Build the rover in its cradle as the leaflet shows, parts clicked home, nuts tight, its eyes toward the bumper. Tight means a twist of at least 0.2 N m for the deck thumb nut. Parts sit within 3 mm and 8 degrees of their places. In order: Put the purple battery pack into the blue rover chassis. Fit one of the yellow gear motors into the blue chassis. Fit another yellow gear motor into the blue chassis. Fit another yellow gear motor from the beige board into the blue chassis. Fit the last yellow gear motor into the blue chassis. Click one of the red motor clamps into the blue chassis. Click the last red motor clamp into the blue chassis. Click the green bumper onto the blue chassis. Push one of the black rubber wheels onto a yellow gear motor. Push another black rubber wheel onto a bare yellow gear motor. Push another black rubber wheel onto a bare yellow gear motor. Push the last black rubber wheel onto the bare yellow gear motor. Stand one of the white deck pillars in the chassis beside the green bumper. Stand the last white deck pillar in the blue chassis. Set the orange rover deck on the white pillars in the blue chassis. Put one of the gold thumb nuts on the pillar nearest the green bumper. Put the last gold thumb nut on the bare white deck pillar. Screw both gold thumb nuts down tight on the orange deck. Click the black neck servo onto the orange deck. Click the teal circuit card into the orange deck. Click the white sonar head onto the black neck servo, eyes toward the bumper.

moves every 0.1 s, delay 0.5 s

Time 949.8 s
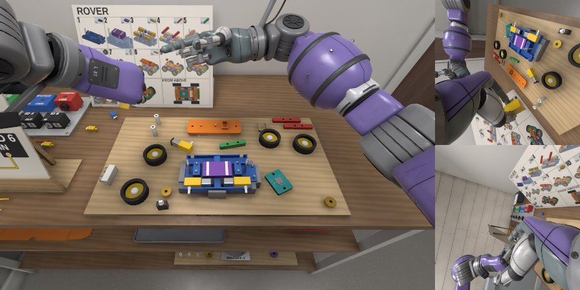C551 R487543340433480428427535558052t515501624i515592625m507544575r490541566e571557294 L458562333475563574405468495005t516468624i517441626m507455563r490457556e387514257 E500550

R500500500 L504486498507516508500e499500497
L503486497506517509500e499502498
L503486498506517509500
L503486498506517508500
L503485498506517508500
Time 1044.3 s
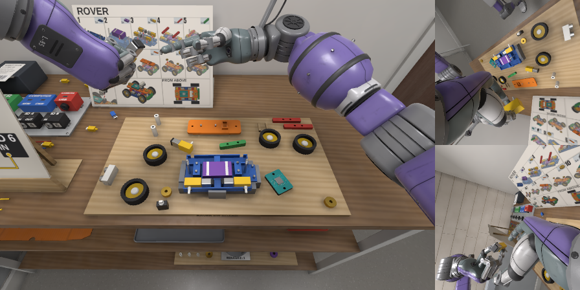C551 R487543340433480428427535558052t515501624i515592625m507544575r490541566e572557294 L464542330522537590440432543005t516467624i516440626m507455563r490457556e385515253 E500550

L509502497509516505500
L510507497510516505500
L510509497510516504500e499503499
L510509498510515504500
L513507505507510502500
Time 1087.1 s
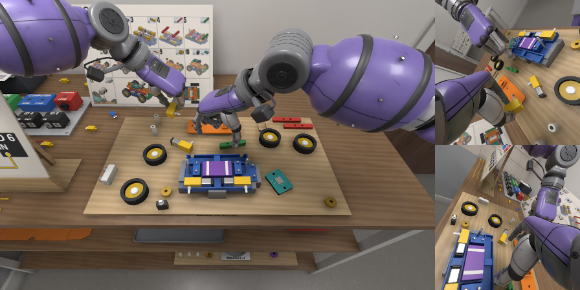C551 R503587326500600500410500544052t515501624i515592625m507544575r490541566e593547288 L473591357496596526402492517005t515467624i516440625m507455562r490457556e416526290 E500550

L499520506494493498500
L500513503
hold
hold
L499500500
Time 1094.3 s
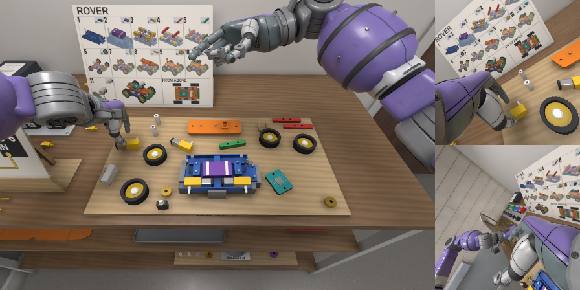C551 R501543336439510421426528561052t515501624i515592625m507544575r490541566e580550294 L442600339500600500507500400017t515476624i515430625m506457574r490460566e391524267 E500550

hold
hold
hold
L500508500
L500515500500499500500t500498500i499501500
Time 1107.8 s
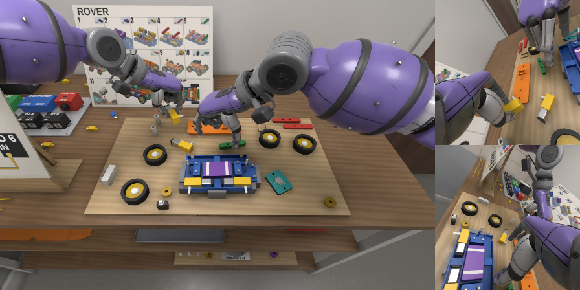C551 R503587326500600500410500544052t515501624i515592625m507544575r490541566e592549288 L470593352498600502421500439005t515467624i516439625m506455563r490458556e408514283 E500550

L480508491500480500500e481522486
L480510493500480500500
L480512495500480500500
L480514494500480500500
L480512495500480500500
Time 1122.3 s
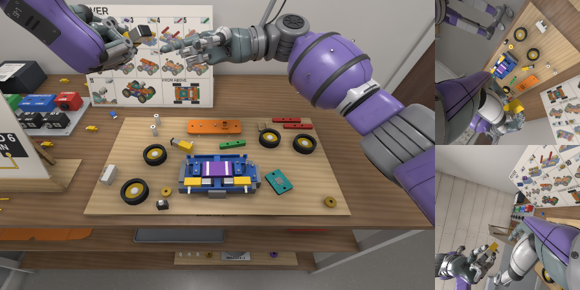C551 R487542340433480428427535558052t515501624i515592625m507544575r490541566e572557294 L468536329543533584467419549005t515467624i515440625m507455563r490457556e387513256 E500550

L514507511504506501500
L510504509
L504502503
L500500500
hold
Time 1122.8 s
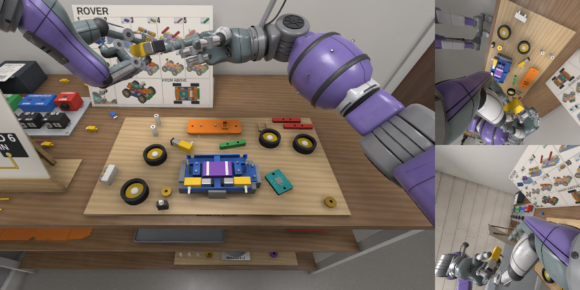C550 R487542340433480428427535558052t515501624i515592625m507544575r490541566e572557294 L474539328565521573485409539005t515467624i515440625m507455563r490457556e386517257 E500550

hold
R504496498505498497500
R507492494511497495500
R509493493515496494500
R508500493516495493500
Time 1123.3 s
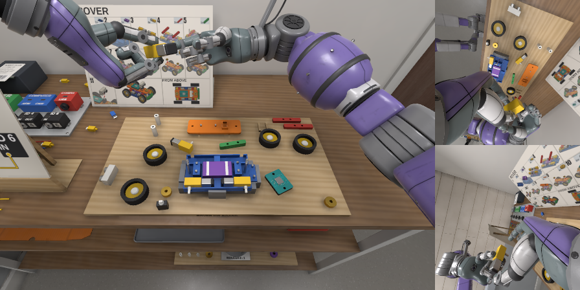C550 R487542340433480428427535558052t515501624i515592625m507544575r490541566e572557294 L477540331567520572486409538005t515467624i515440625m507455563r490457556e388517259 E500550

R506506495517495492500
R505511496518495492500 L500499501
R504514496517495492500 L500495506496496499500
R504515495517495492500 L499491511492491498500
R504515496517495492500e505492500 L499491514489488497500
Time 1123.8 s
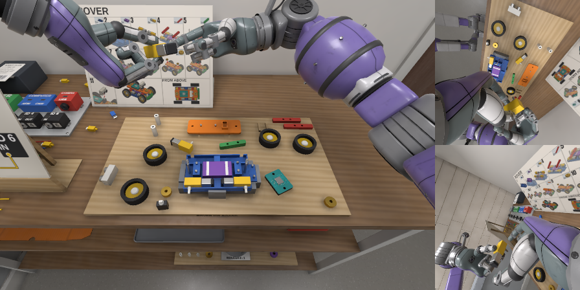C550 R490541337436496423426531560052t515501624i515592625m507544575r490541566e573553295 L477540331567520572486409538005t515467624i515440625m507455563r490457556e387517259 E500550

R504516496517495493500e507492500 L499495515488486496500
R503516496517494492500e506494499 L499503514487485496500
R503516495517495492500 L499511511487486497500
R503515495518495492500 L500516509487486496500e507497509
R504517495518495492500 L500520508487485496500e506498508
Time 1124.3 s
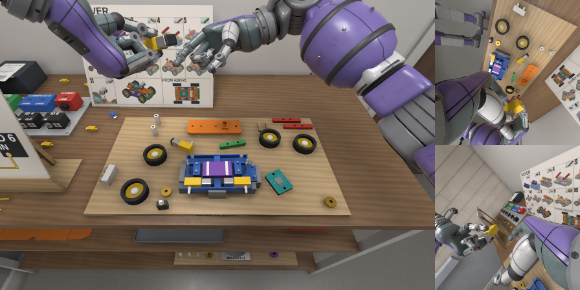C551 R493550335446533423424521562052t515501624i515592625m507544575r490541566e575548296 L476538334559526576480413545005t515467624i515440625m507455563r490457556e390514262 E500550

R503516495517495492500 L500521507487486497500e507499509
R503517495516495492500 L500521507487486497500e507500509
R503516495517495493500 L500521508487486496500e508501510
R503516494518495493500 L500521508487486496500
R503517494517495492500 L500521508487486496500
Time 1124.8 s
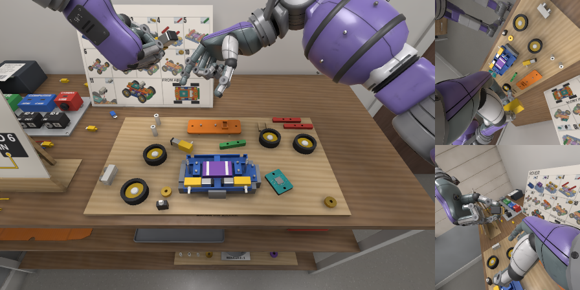C550 R496559333460563433421513560052t515501624i515592625m507544575r490541566e579546295 L475544341541541582460428556005t515467624i515440625m507455563r490457556e394512268 E500550

R504517494517495492500 L500521508487486496500
R504517494517495492500 L501522508487486497500
R504517493517495492500 L500522508488486497500
R504517492517495493500 L500521508488486496500e509503510
R504517492517495493500 L499521509487486496500
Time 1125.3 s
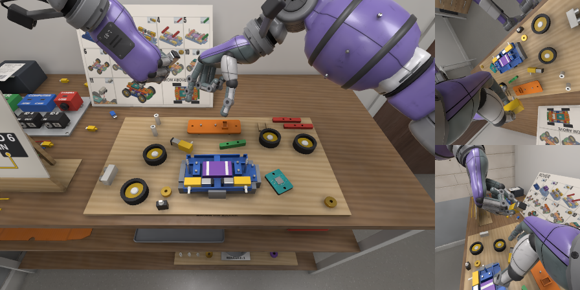C551 R498569331475585453417506555052t515501624i515592625m507544575r490541566e584546293 L475555344524558578441445559005t515467624i515440625m507455563r490457556e398513273 E500550

R505517492517495492500 L500521509487486496500
R505517493516495493500 L500521509487486497500
R504518494512496495500 L499521509487486497500
R502518496508498496500 L500522509487486496500
R501512498504499498500 L499522509488486496500
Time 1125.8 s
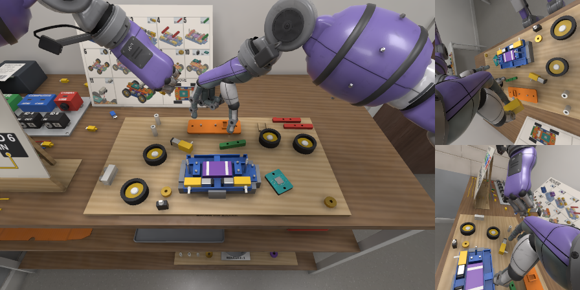C550 R501578328491598481413501549052t515501624i515592625m507544575r490541566e589547290 L474568349510574566423463553005t515467624i515440625m507455563r490457556e403515279 E500550

R500505499 L499522509488486496500e512508511
Re501497500 L499522509487486497500
L499521510487486497500
L499521511488486496500
L498521512488485496500
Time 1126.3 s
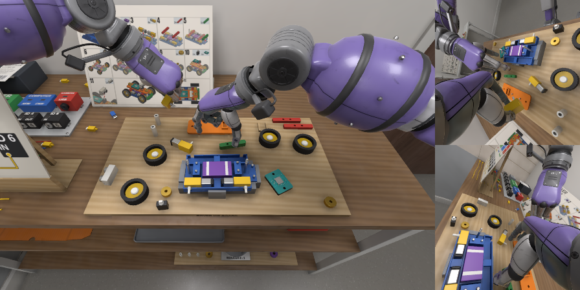C550 R503587326500600499410500544052t515501624i515592625m507544575r490541566e592549288 L474578352501587550411478540005t515467624i515440625m507455563r490457556e407519284 E500550

L498520512488486496500
L499520512487486497500
L499521512487486497500
L498521512488487497500
L498521509491490497500
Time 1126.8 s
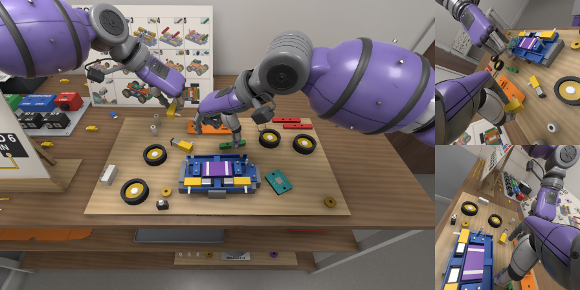C551 R503587326500600500410500544052t515501624i515592625m507544575r490541566e593548288 L473592357497597526402493516005t515467624i515440625m507455563r490457556e416527290 E500550

L499520506495493498500
L499513503498496499500
hold
L500500501
hold
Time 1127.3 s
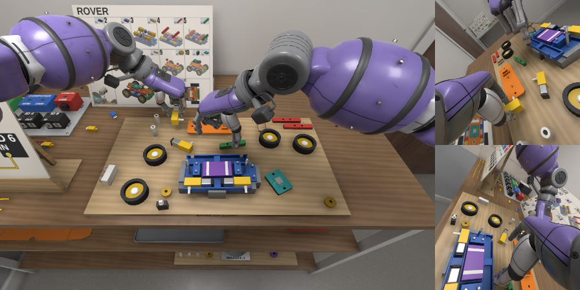C551 R503587326500600500410500544052t515501624i515592625m507544575r490541566e593548288 L472603362500600503400500494005t515467624i515440625m507455563r490457556e426537295 E500550

hold
L502489498500497500500
L504478496500493500500e483479495
L507474493500487500500e477472492
L508479490500482500500e476472490
L506484488500480500500
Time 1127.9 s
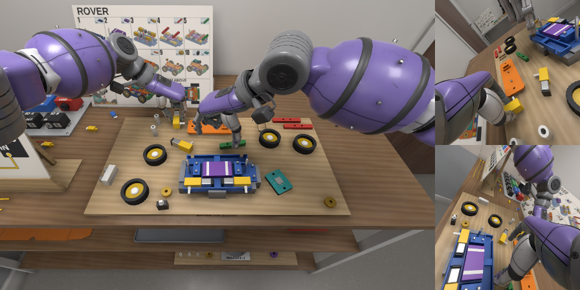C551 R503587326500600500410500544052t515501624i515592625m507544575r490541566e593548288 L472606363501600501400501491005t515467624i515440625m507455563r490457556e428539296 E500550

L502486487500480499500
L495490487500481499500
L489493486500480499500
L485496485499480500500
L482497485499480500500e485478484
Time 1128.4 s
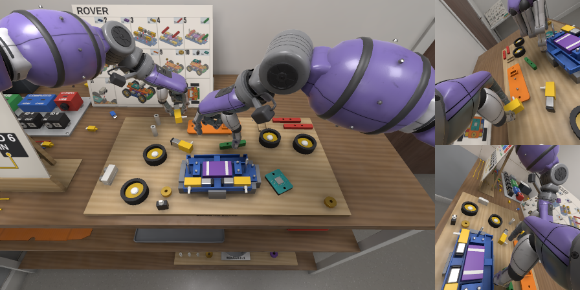C551 R503587326500600500410500544052t515501624i515592625m507544575r490541566e593548288 L475596360500600501405500470005t515467624i515440625m507455563r490457556e417527291 E500550

L481497486500480500500e484483483
L480498485500480500500e483488482
L481500486500480500500e485492484
L481503487499480500500e482503484
L481504490500480499500t503472489e481513485
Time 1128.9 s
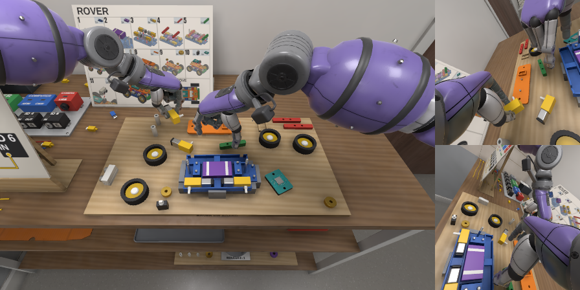C550 R503587326500600500410500544052t515501624i515592625m507544575r490541566e593549288 L470592352500600501421501439005t515467624i515440625m507455563r490457556e409514283 E500550

L479508491500479500500e480522485
L479510493500479500500e481528486
L480511495500480500500e486523489
L479513495500480500500
L480513495500480500500
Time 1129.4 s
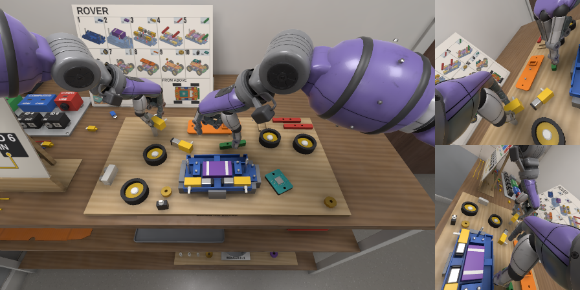C550 R503587326500600500410500544052t515501624i515592625m507544575r490541566e593549288 L460592345500600501447501415005t515467624i515440625m507455563r490457556e399513275 E500550

L480512495500480500500
L481513494500481500500
L485515496500485500500
L490517497500490501500
L496512499500495501500
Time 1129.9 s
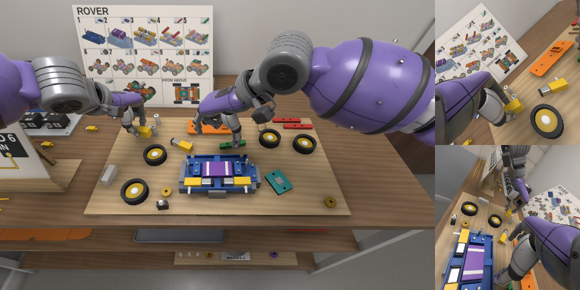C551 R503587326500600500410500544052t515501624i515592625m507544575r490541566e593548288 L450597342500600501478501402005t515467624i515440625m507455563r490457556e393522269 E500550

L499504500
hold
hold
L500501500
L500502500
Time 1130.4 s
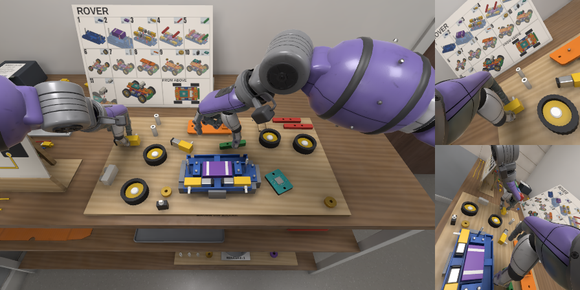C551 R503587326500600500410500544052t515501624i515592625m507544575r490541566e593548288 L441605339500600501509501400005t515467624i515440625m507455563r490457556e392528268 E500550

L501503500499500500500
L501503500
L501503500499500500500
hold
hold
hold
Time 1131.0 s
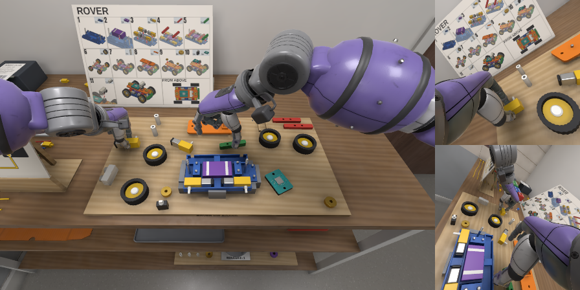C551 R503587326500600500410500544052t515501624i515592625m507544575r490541566e593548288 L441606339499600501509501400005t515467624i515440625m507455563r490457556e392528268 E500550

R500494503495502502500 Lt501486496i502515495
R500488505489503505500 Lt500501500i500501500
R500484507485504506500 Li500499500
R500483508484505507500 Lt500501500i500498500
R500482508483505507500 L499499500t500501500i500498500
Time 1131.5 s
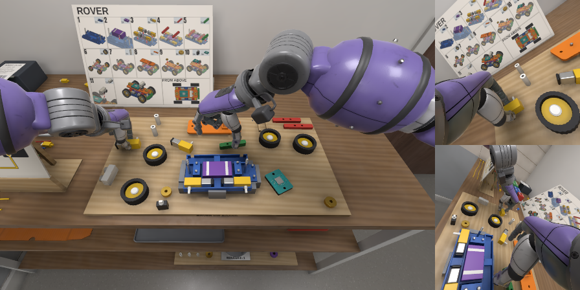C551 R503587326500600500410500544052t515501624i515592625m507544575r490541566e593548288 L442607339499600500509500400005t515467624i515440625m507455563r490457556e392528269 E500550

R500481508483505508500 Lt500502500i499498500
R500481507483505508500 L500498500t500506499i499494499m500502503r500502504
R500482506483505508500 L501497500m500501504r500503506e501496501
R501483506484505507500 L500494500t500503500i500496500m499501507r500502507e500494500
R501483506484505507500e494497504 L500491500r500501506
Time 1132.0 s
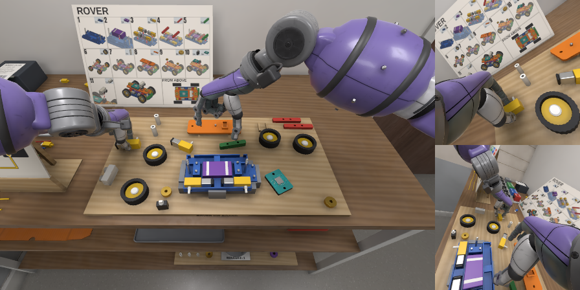C551 R502579329488596475414502550052t515501624i515592625m507544575r490541566e590547289 L442607339499600500509500400009t515470625i515437626m507455563r490457556e392528269 E500550

R500483505483505508500 L500489500m500500502r500500504
R500481506483505508500 L500488500t500501500m500500502r500500503
R501484505483505507500 L500491499m500500502
R501483505483505507500 L500492500
R500484505483505508500 L500496500500500499500m500500502
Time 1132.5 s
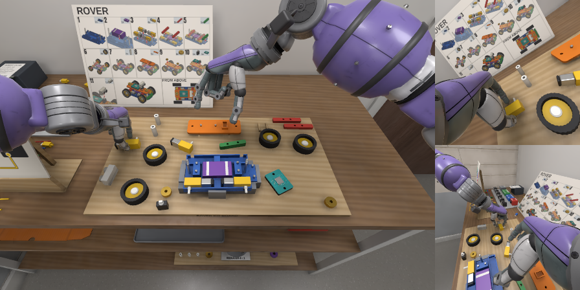C551 R502569331473582450418507556052t515501624i515592625m507544575r490541566e586546292 L442604339499600500509500400017t515475624i515431626m506456569r490460563e392526268 E500550

R500484505483505508500 L500498500m500500502
R500484505483504507500 Lm500500502
R500484504483505507500 Lm500500502
R500484504483505508500
R501483504483505508500
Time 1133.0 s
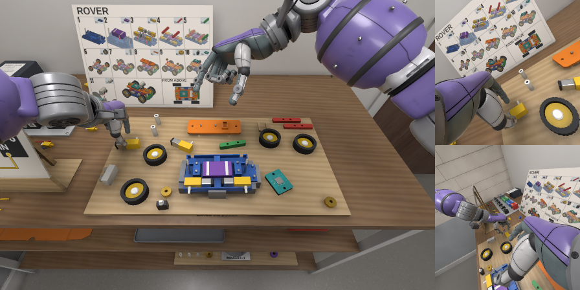C550 R502560333459561433421513560052t515501624i515592625m507544575r490541566e583547293 L442600339500600500509500400017t515476624i515431626m506456571r490460566e391525268 E500550

R500484504483505508500e500501500
R500484504484505507500e501502499
R500484504483505507500e501503499
R500486504483505508500
R500488505483505508500
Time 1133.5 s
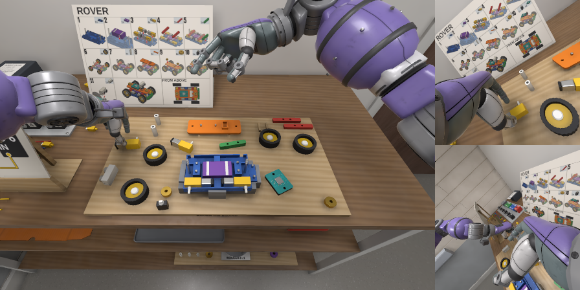C550 R501550335446532422424522562052t515501624i515592625m507544575r490541566e580548294 L442600339500600500509500400017t515476624i515431626m506457574r490460566e391525267 E500550

R499492506483505508500
R498499507486504506500
R498504507489503505500
R499504504494502503500
hold
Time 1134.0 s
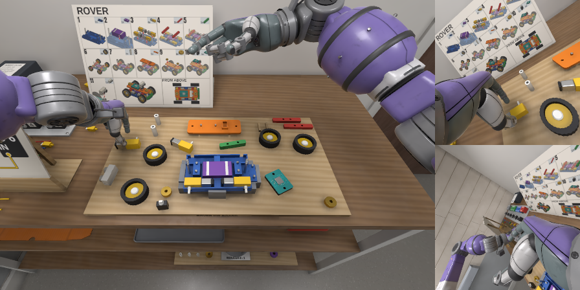C551 R501540337436497423426531560052t515501624i515592625m507544575r490541566e581551293 L442600339500600500509500400017t515476624i515431626m506457574r490460566e391525267 E500550

R500500500
hold
L500502500
L500508500500499500500
L500514500t500497500i500504500
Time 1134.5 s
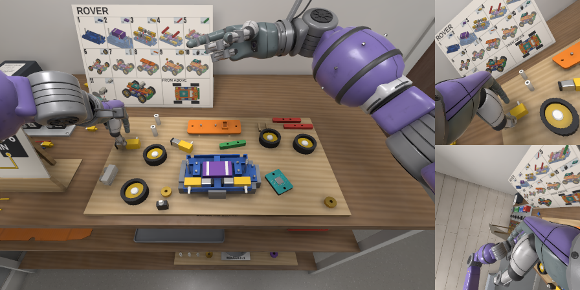C551 R500540340433480428427535558052t515501624i515592625m507544575r490541566e580555292 L442600339500600500509500400017t515476624i515431626m506457574r490460566e391525267 E500550

L500517500t500495500i500506500
L499514501t500495500i500506500
L499509500t500495500i500506500
Lt500496500i501506500
Lt500496500i501507500
Lt500496499i501506498
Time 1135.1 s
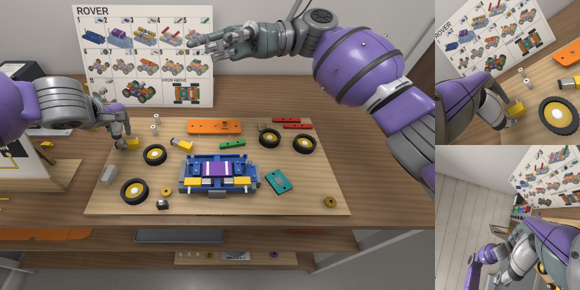C551 R500540340433480428427535558052t515501624i515592625m507544575r490541566e580555292 L442604339500600500510500401015t515475624i515432626m506457574r490460566e392527268 E500550

Lt502485495i503516494m500500498r500500498
Lt503475490i504524489m500500497r500500497
R497500501 L500498500t504471488i505526487
R485502503 L501490500500503502500i503528487m500500497r500500497
R473503504 L503481499500507504500m500500497r500500497
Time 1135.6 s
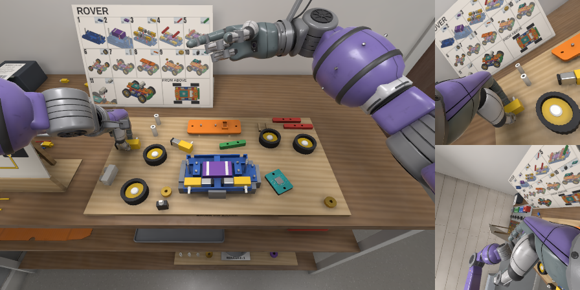C550 R500540340433480428427535558052t515501624i515592625m507544575r490541566e580555292 L442607339500600500510500401007t515470625i516439627m506457574r490460566e392528269 E500550

R469506500 L506479499499512506500t505473489m500500497
R474506496 L508482498499516507500m500500497r500500497e501486501
R486505497 L509485497499518508500e503487501
R496502499 L509486497499518508500m500500497r500499497e503487501
L509486497498518508500
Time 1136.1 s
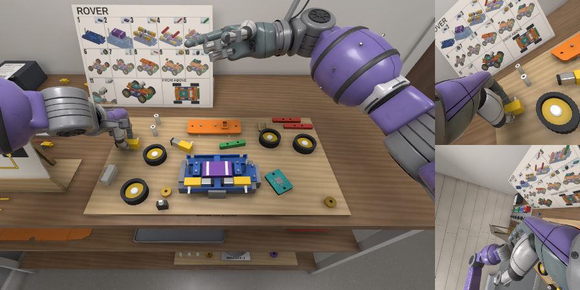C550 R496540341433480428427535558052t515501624i515592625m507544575r490541566e575555294 L442604339498600500507500400004t514468624i517440626m506457570r490459562e392526268 E500550

L509485497498518509500m500500497r500499498e501494501
R500498500 L508485497499518509500e500498500
L508486497500518508500e501496500
L508487496501518508500t506473489m500499499r500499499e501492499
L507485497503518509500
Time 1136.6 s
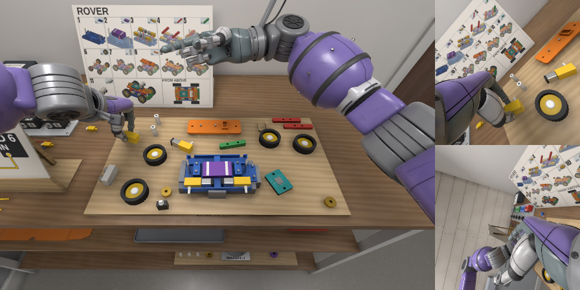C550 R487542340433480428427535558052t515501624i515592625m507544575r490541566e572556294 L445595338485599501478498402004t514468624i517440626m507456566r490459558e393519268 E500550

L507484497504518509500
L506485496505517508500
L506486496505517508500
L506485496506517508500
L506486496506517508500
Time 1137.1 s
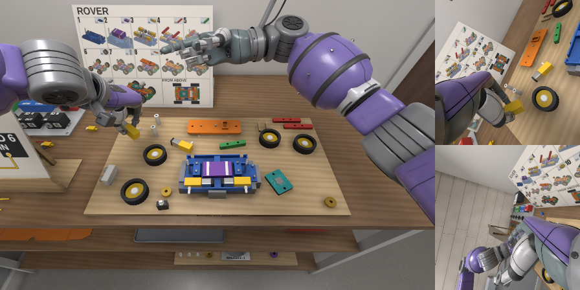C551 R487542340433480428427535558052t515501624i515592625m507544575r490541566e572556294 L449588336471595508449492414005t515468624i517440626m507456563r490458556e393516268 E500550

L505485497506517508500e494503493
L504486497506516508500e496501494
L504486496506517508500
L505486496506518509500
L505485496506517509500e495500493
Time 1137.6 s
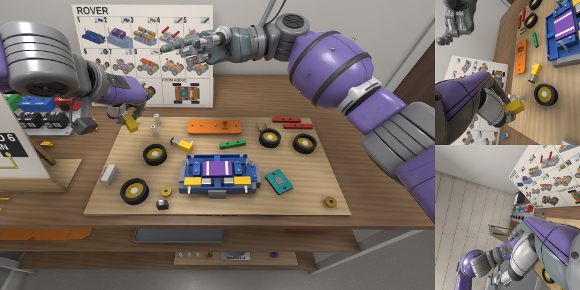C551 R487542340433480428427535558052t515501624i515592625m507544575r490541566e572556294 L452580335462588528426490434005t516468624i517440626m507455563r490457556e392514266 E500550

L505485496506517508500e495503493
L504486497505517508500e495502493
L504486497506517508500e497498493
L504487497506515508500
L503491498503510505500
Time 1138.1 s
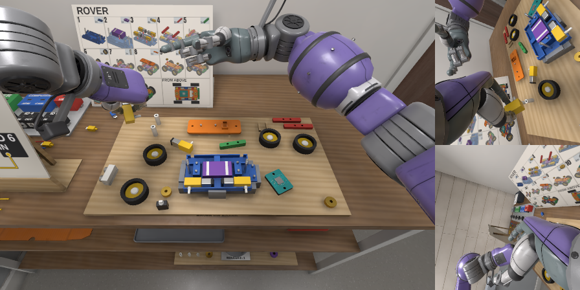C550 R487542340433480428427535558052t515501624i515592625m507544575r490541566e572556294 L455572334462578550411483458005t516468624i517440626m507455563r490457556e390514262 E500550

L501497499501504502500
L500500500
hold
L500499500500501500500
L502494499502507503500e498504498
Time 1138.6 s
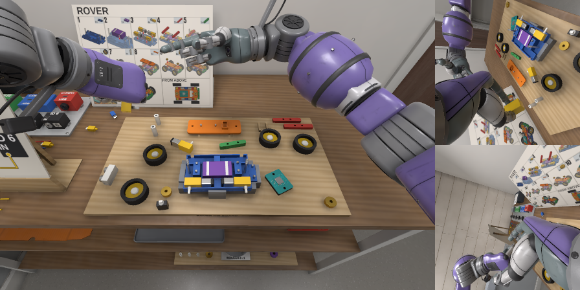C551 R487542340433480428427535558052t515501624i515592625m507544575r490541566e572556294 L457565333468568566405474481005t516468624i517440626m507455563r490457556e388513259 E500550

L503489498505513506500e496505495
L503487496506517508500e496503493
L504485497506517509500
L504485497506517509500
L504486497506517508500e497503495
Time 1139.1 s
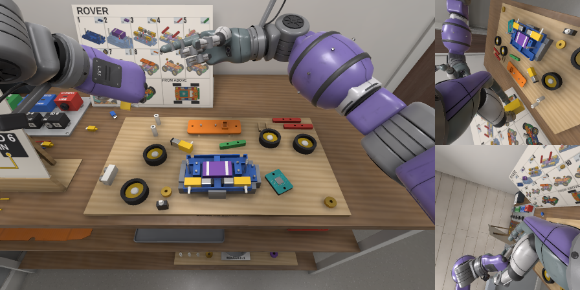C551 R487542340433480428427535558052t515501624i515592625m507544575r490541566e572556294 L457564333470566569405472486005t516468624i517440626m507455563r490457556e388514258 E500550

L503486497506518508500e497504495
L503486498506517508500
L503485498506517508500
L503486498506517509500t505473489
L503486498506517509500
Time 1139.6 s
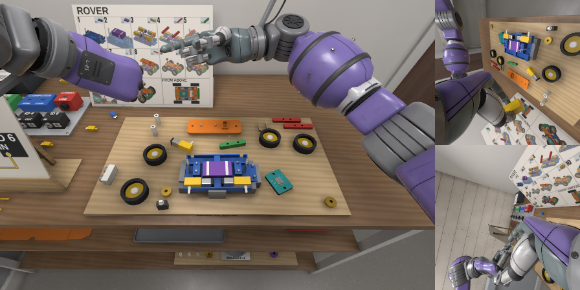C551 R487542340433480428427535558052t515501624i515592625m507544575r490541566e572556294 L460556332483554582410458509005t516468624i517440626m507455563r490457556e386514255 E500550

L503485499506517508500
L503485499506517508500e500503501
L503485498506517508500
L503486498506517509500
L504485499506517509500
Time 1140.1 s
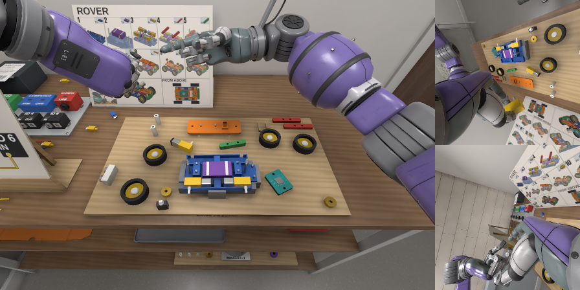C550 R487542340433480428427535558052t515501624i515592625m507544575r490541566e572556294 L462548331503544590424443531005t517468624i517440626m507455563r490457556e385514253 E500550

L504486499506517508500
L504488499507517508500
L505492498508517507500
L507497497509517506500
L508503497509517505500
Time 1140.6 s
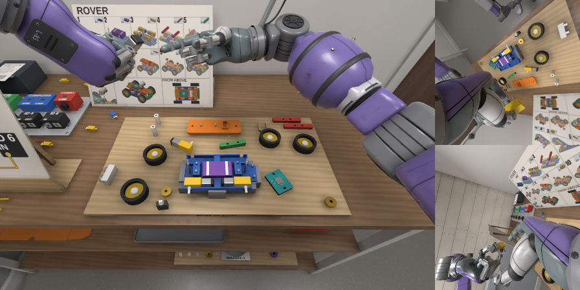C551 R487542340433480428427535558052t515501624i515592625m507544575r490541566e572556294 L465540330526536590445429544005t518468624i517440626m507455563r490457556e385514254 E500550

L509507497510517505500
L510508497510516504500e499502499
L511509498510515503500
L513508505507511502500
L515508511504506501500
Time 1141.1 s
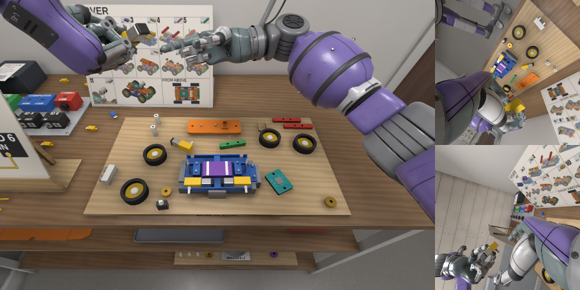C551 R487542340433480428427535558052t515501624i515592625m507544575r490541566e572556294 L468535329548529583470417546005t518468624i517440626m507455563r490457556e386515255 E500550

L511504510
hold
hold
hold
R504496497505498497500 Lt502473489
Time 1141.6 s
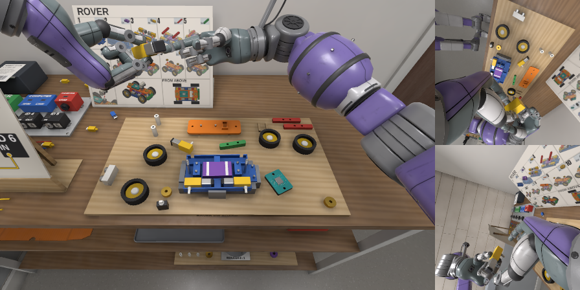C550 R487543340433480428427535558052t515501624i515592625m507544575r490541566e572556294 L475540329566520572485409539005t518468624i517440626m507455563r490457556e387516258 E500550

R508492495511497495500
R509494493515496494500
R508500493516495493500
R507506495517495492500
R505510496518495492500 L500499501499499500500
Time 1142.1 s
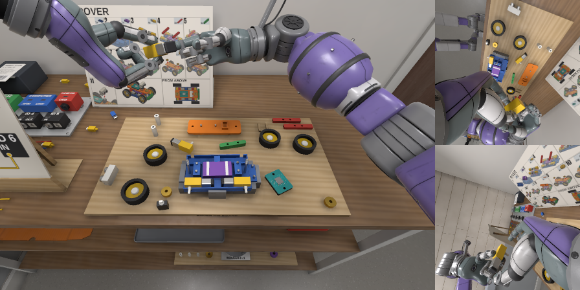C550 R487543340433481428427535558052t515501624i515592625m507544575r490541566e572556295 L477540331567519572486409538005t518468624i517440626m507455563r490457556e387516259 E500550

R504514496518494492500 L500495506496496499500
R503515496517495492500 L499491511492492498500
R504516496517495492500 L499491515489488497500
R504516496517495492500 L499495515487486497500
R504516495517495492500 L499503513487486497500
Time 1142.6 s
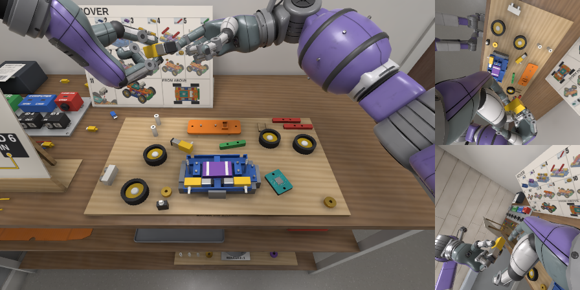C551 R492543336439510422426527561052t515501624i515592625m507544575r490541566e575550296 L477540331567520572486409538005t517468624i517440626m507455563r490457556e388516259 E500550

R503516495517495492500 L499510511487486496500
R503516495518495492500 L500517509487485496500e508496509
R503515495517495493500e509495498 L500519508487486496500e508497507
R504516495517495492500 L501521508487486496500
R503516495517495492500 L500521508487486496500
